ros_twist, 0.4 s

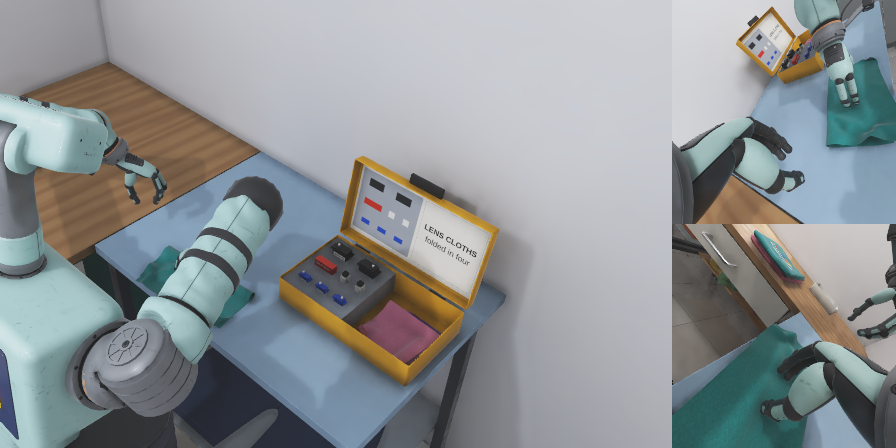R 422 123 815, 0 0 -100, -12 99 0, 40, tips 13 13 105, 18 65 106, 3 65 105. L 461 317 912, -5 -6 -100, -77 64 0, 26, tips 13 -20 105, 18 -59 105, 4 -59 105. Base. Camera -219 -754 1910, 60 47 -65, 65 -75 6

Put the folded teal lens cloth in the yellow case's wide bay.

right_twist: {linear: {x: -0.001, y: 0.001, z: -0.008}, angular: {x: 0.00, y: 0.00, z: 0.00}}
right_gripper: {position: 0.039}
right_thumb: {thumb_x: 0.000, thumb_y: 0.000, thumb_z: 0.000}
right_index: {index_x: 0.000, index_y: 0.000, index_z: 0.000}
right_middle: {middle_x: 0.000, middle_y: 0.000, middle_z: 0.000}
left_twist: {linear: {x: 0.000, y: 0.000, z: 0.000}, angular: {x: 0.00, y: 0.00, z: 0.00}}
left_gripper: {position: 0.026}
left_thumb: {thumb_x: 0.000, thumb_y: 0.000, thumb_z: 0.000}
left_index: {index_x: 0.000, index_y: 0.000, index_z: 0.000}
left_middle: {middle_x: 0.000, middle_y: 0.000, middle_z: 0.000}
cmd_vel: {linear: {x: 0.000, y: 0.000}, angular: {z: 0.000}}
